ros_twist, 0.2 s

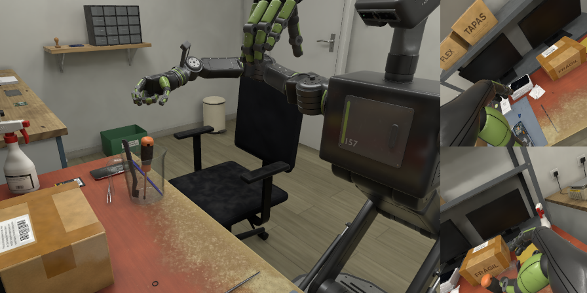R 440 -487 272, 55 72 -43, 82 -56 11, 47, tips 15 16 124, 23 78 125, 6 77 125, -10 40 66, -21 39 59. L 425 -29 446, 0 0 -100, -100 0 0, 96, tips 15 12 123, 21 -106 124, 4 -106 125, -13 -107 122, -28 -104 102. Camera 820 345 510, -56 -73 -39, -80 61 0

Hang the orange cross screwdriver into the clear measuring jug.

finished: true
